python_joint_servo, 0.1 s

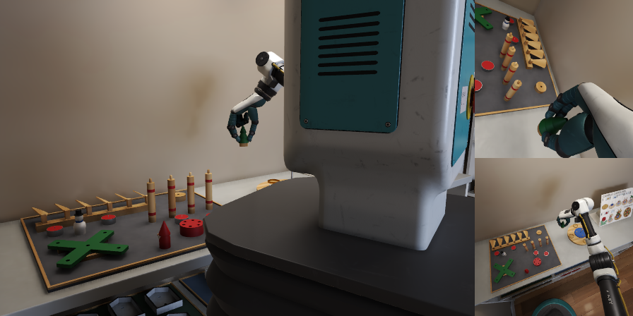R joints 44 49 71 65 -91 -39, 528 -523 1033, 1 0 -100, 87 50 1, 18, tips 15 29 124, 24 62 126, 6 63 125, -10 43 56, -22 41 51. Torso joints 377. Base. Camera -132 440 1205, 57 -80 -20, -82 -58 0
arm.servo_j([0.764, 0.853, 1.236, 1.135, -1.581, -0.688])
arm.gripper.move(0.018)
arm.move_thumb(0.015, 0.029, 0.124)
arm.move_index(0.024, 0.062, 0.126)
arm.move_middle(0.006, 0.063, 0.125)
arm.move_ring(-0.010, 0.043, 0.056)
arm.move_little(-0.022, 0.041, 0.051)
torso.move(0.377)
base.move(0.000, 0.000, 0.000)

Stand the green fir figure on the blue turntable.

arm.servo_j([0.834, 0.836, 1.163, 1.094, -1.608, -0.737])
arm.gripper.move(0.004)
arm.move_thumb(0.016, 0.039, 0.122)
arm.move_index(0.023, 0.059, 0.125)
arm.move_middle(0.006, 0.057, 0.123)
arm.move_little(-0.021, 0.041, 0.052)
